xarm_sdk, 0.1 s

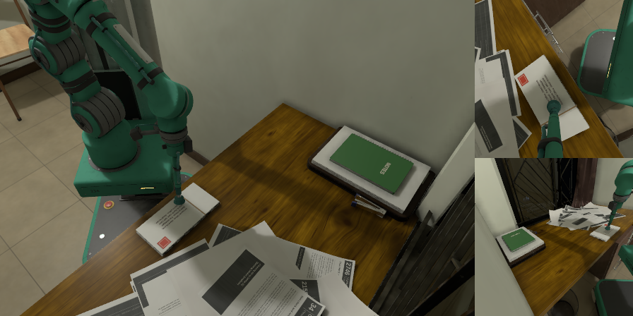R 303 232 44, 26 -4 -97, -90 -37 -22, 40. Camera 873 355 833, -67 5 -74, 7 100 0
arm.set_servo_cartesian([303.5, 231.8, 43.5, -167.1, -7.7, -69.5])
arm.set_gripper_position(850)

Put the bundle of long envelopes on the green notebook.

arm.set_servo_cartesian([317.4, 229.1, 20.2, -167.0, -7.7, -69.5])
arm.set_gripper_position(0)
